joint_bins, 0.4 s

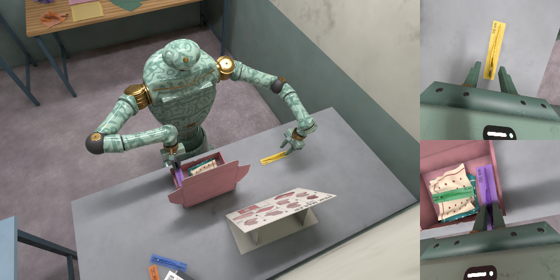R joints 113 50 -106 139 -139 97 65, 419 -187 935, 34 -2 -94, -7 -100 0, 13. L joints 77 56 -63 72 129 -109 -48, 553 388 880, -3 -32 -95, -100 10 0, 40. Torso joints 262. Base. Camera 992 -298 2039, -49 25 -84, 44 90 1

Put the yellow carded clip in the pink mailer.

118 112 129 101 127 120 123 24 128 128 128 128 128 128 128 92 128 128 128 128
